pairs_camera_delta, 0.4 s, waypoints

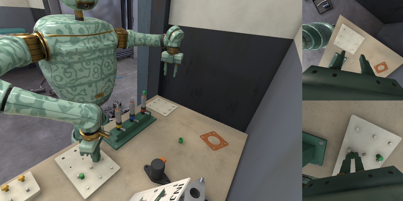R -218 226 588, -6 85 52, -8 52 -85, 13. L 111 -156 860, -6 85 52, 93 23 -28, 45. Base. Camera 543, 6 -85 -52

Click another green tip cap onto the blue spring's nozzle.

R: position x=+6 y=-44 z=-23 rotation rx=+0.0 ry=+0.5 rz=+0.2 grip=-13 | base forward=+0 left=+0 turn_left=+0.0
